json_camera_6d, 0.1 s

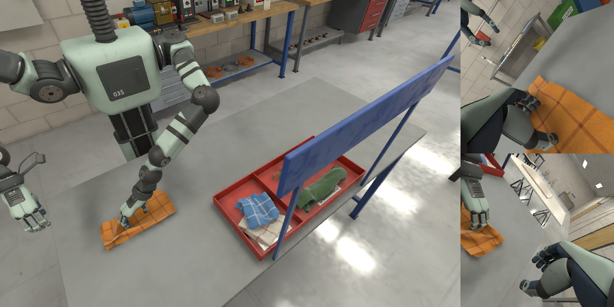R -531 184 666, 1 69 72, 61 57 -56, 35, tips 13 16 105, 18 63 105, 3 63 105, -11 63 102. L -335 223 830, 0 69 72, 79 -44 42, 55, tips 12 -6 104, 18 -73 106, 4 -73 105, -11 -73 102. Base. Camera 770, -1 -69 -72
{"right": {"position": [-0.531, 0.184, 0.666], "rotation": [0.795, -0.442, 0.416, 0.607, 0.567, -0.557], "gripper": 0.035, "thumb": [0.013, 0.016, 0.105], "index": [0.018, 0.063, 0.105], "middle": [0.003, 0.063, 0.105], "ring": [-0.011, 0.063, 0.102]}, "left": {"position": [-0.335, 0.223, 0.830], "rotation": [-0.609, -0.569, 0.553, 0.793, -0.440, 0.421], "gripper": 0.055, "thumb": [0.012, -0.006, 0.104], "index": [0.018, -0.073, 0.106], "middle": [0.004, -0.073, 0.105], "ring": [-0.011, -0.073, 0.102]}, "base": [0.000, 0.000, 0.000]}

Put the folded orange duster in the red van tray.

{"right": {"position": [-0.531, 0.184, 0.666], "rotation": [0.795, -0.442, 0.416, 0.607, 0.567, -0.556], "gripper": 0.035, "thumb": [0.013, 0.015, 0.105], "index": [0.017, 0.063, 0.105], "middle": [0.003, 0.063, 0.106], "ring": [-0.010, 0.064, 0.102]}, "left": {"position": [-0.335, 0.225, 0.833], "rotation": [-0.610, -0.568, 0.553, 0.793, -0.441, 0.421], "gripper": 0.055, "thumb": [0.013, -0.006, 0.104], "index": [0.018, -0.073, 0.106], "middle": [0.004, -0.073, 0.105], "ring": [-0.011, -0.073, 0.102]}, "base": [0.000, 0.000, 0.000]}
